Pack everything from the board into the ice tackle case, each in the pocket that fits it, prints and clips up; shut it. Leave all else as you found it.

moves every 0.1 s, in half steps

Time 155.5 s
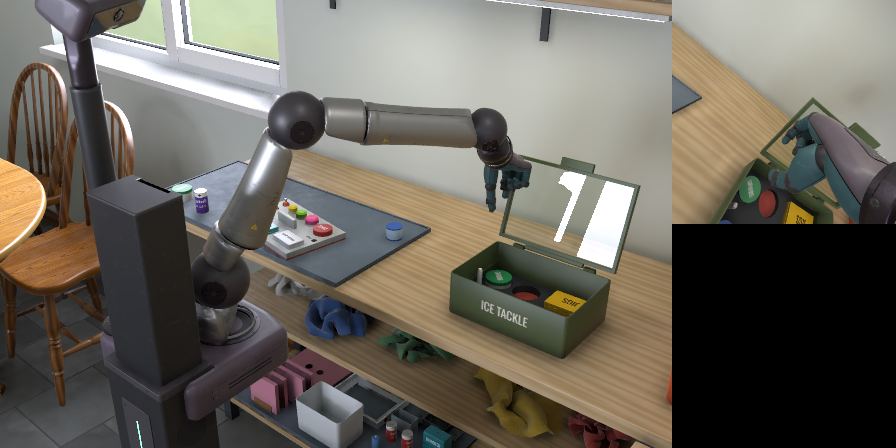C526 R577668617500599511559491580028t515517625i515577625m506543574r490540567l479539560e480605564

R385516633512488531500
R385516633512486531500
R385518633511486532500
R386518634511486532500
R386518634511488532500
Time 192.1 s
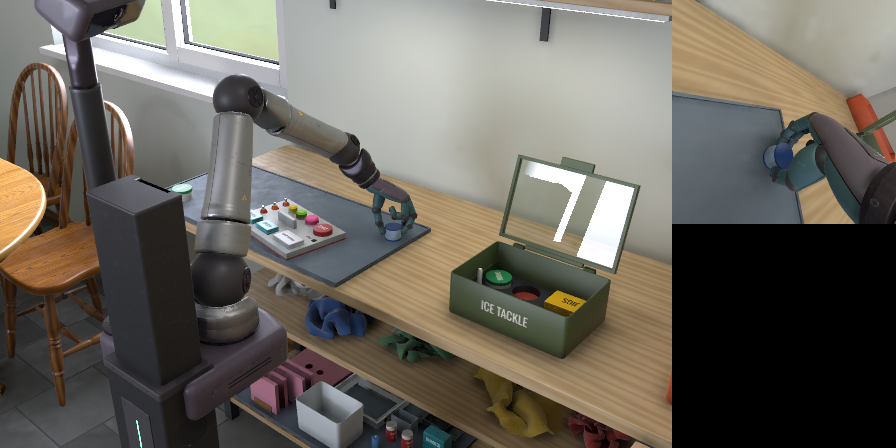C526 R529710669503598483599499514032t514522624i524569626m506570625r490540566l479539560e449612616

R501492498t500499500m500496500
R501486498t501502500i500497499m501500500
R502470494499500502500t501507499i500495499m500499499r500500499l500500499
R506452485t501511498i500494499m500498499r500500497l500500497
R524432459497498503500
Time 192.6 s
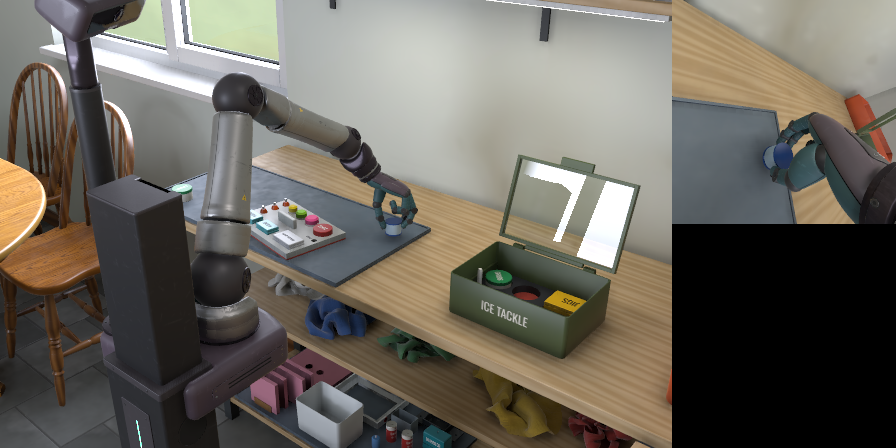C526 R530705668502598482599500514031t515522624i524569626m506569625r490540564l479539558e449610614

R542420425494498505500i499494499m500497499r500500497
R565424392494498505500r500500497l501501498
R575434370494498505500m500496499l501501498
R580448359494498505500r500500497l501501498
R581456355494498507500t501510498i499493498r500500497l500500498
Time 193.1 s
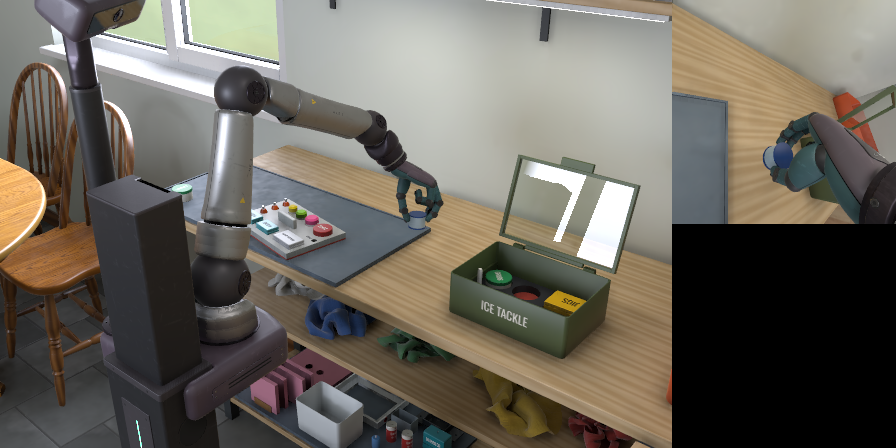C526 R543692645499598479599504516031t515523624i524569626m506568625r490540560l479540555e453603600

R584460353494498507500t501511498l500500498
R584462353494498507500t501512498m500496499r500501497l500500498
R584464353492498506500i499493499l500501498
R584464353492498506500l500501498
R584464353492498506500r500501499
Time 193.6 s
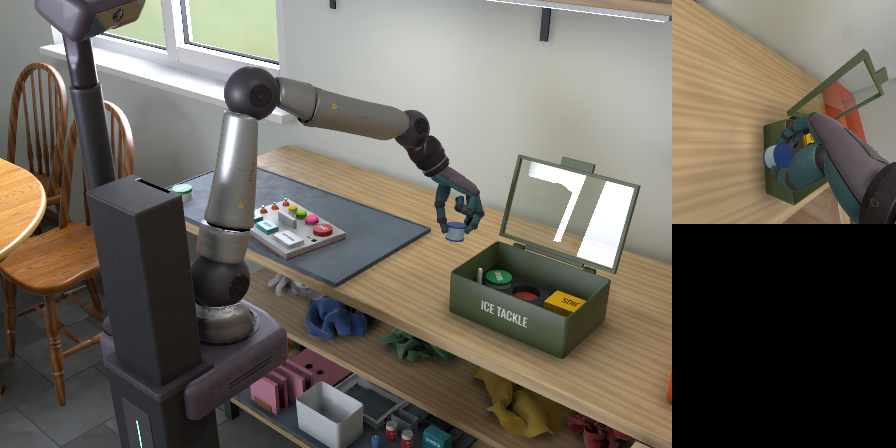C526 R559685618495596474598510517030t515523624i524569626m506568625r490541557l478541552e459601590

R584464353494498507500
R584468353494498507500
R581474357494498505500i499492498m500495498r500501499
R575488370494498505500
R564502385495498503500
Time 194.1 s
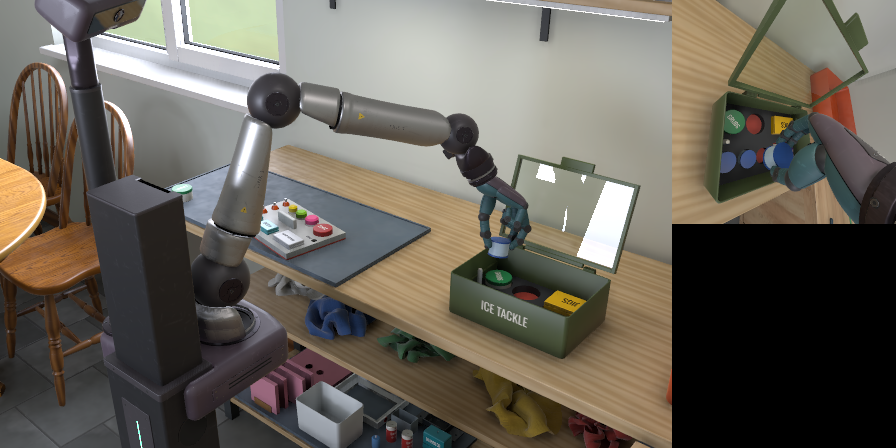C526 R577679585491595470597515518030t515523624i524568626m506568625r490542556l478541551e469603584

R548524414495498503500
R531538442495498503500
R515540469
R506532487
R499518496
